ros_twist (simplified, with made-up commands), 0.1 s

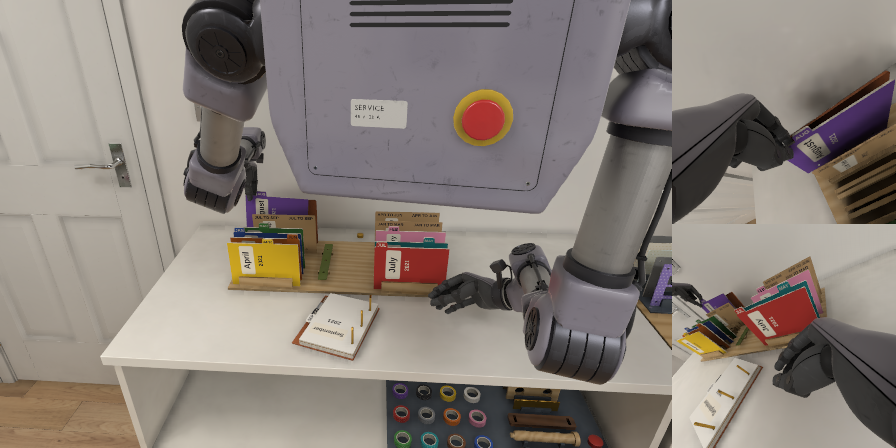R 352 -32 82, -19 86 -47, 98 14 -15, 4, tips 15 37 125, 21 57 125, 5 57 125, -12 57 122, -30 58 110. L 594 508 177, 1 0 -100, -99 -16 -1, 0, tips 14 -42 124, 21 -53 125, 5 -53 125, -11 -40 60, -27 -38 55. Base. Camera -479 -27 690, 86 23 -46, 25 -97 -2

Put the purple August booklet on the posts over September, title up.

right_twist: {linear: {x: 0.000, y: 0.000, z: 0.000}, angular: {x: 0.00, y: 0.00, z: 0.00}}
right_gripper: {position: 0.004}
right_thumb: {thumb_x: 0.000, thumb_y: 0.000, thumb_z: 0.000}
right_index: {index_x: 0.000, index_y: 0.000, index_z: 0.000}
right_middle: {middle_x: 0.000, middle_y: 0.000, middle_z: 0.000}
right_ring: {ring_x: 0.000, ring_y: 0.000, ring_z: 0.000}
right_little: {little_x: 0.000, little_y: 0.000, little_z: 0.000}
left_twist: {linear: {x: 0.002, y: 0.000, z: 0.226}, angular: {x: 0.00, y: 0.00, z: 0.00}}
left_gripper: {position: 0.000}
left_thumb: {thumb_x: 0.000, thumb_y: 0.000, thumb_z: 0.000}
left_index: {index_x: 0.000, index_y: 0.000, index_z: 0.000}
left_middle: {middle_x: 0.000, middle_y: 0.000, middle_z: 0.000}
left_ring: {ring_x: 0.000, ring_y: 0.000, ring_z: 0.000}
left_little: {little_x: 0.000, little_y: -0.005, little_z: -0.015}
cmd_vel: {linear: {x: 0.000, y: 0.000}, angular: {z: 0.00}}
